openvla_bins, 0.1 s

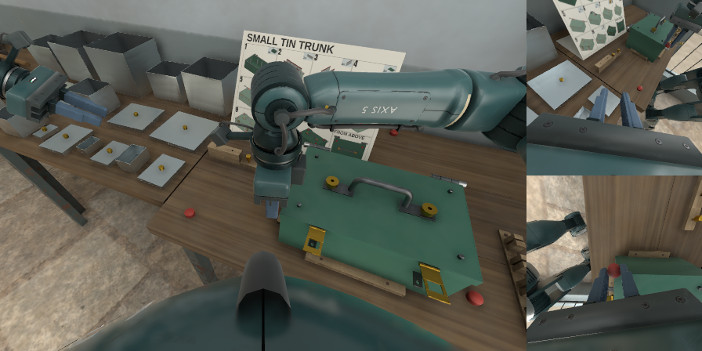R 17 52 422, 0 67 74, 13 -74 67, 22. L -352 -128 501, 82 32 48, 9 74 -66, 24. Base. Head 0 48. Camera 1285, 0 -67 -74

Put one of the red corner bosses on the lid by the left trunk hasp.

142 123 128 128 128 128 0 128 128 128 128 128 128 55 128 128 128 128 128
